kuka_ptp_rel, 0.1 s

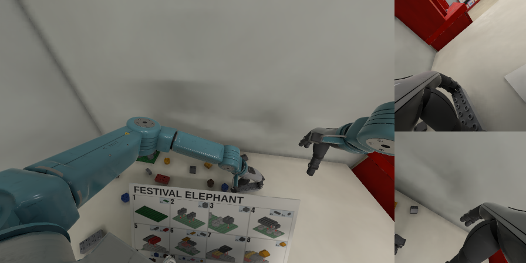R joints 99 47 -86 115 -121 81 -110, 525 -178 260, 0 0 -100, 100 0 0, 96, tips 15 -12 123, 21 106 124, 4 106 125. L joints 80 16 -101 88 56 -39 27, 482 -52 45, 0 0 -100, -52 85 0, 90, tips 15 3 125, 24 -102 125, 7 -102 126. Torso joints 303. Base. Camera 148 33 587, 70 30 -65, 40 -92 0

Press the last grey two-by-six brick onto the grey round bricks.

L: PTP_REL {A1 1.20, A2 4.32, A3 -0.55, A4 2.71, A5 3.52, A6 1.32, A7 -4.09}
L: GRIP(74.9)
